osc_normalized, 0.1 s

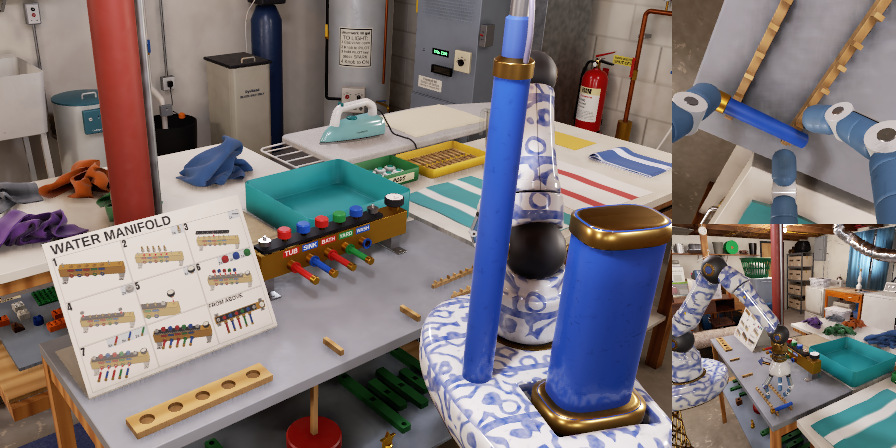R 465 -127 76, -1 1 -100, 92 40 0, 50, tips 0 -54 147, 20 11 147, -20 12 147. Base. Camera -983 645 856, 88 -23 -41, -24 -97 2

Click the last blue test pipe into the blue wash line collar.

[-0.004, -0.052, -0.018, 0.000, 0.000, 0.000, 0.29, 0.000, 0.000, 0.000, 0.000, 0.000, 0.000, 0.000, 0.000, 0.000, 0.000, 0.000, 0.000]
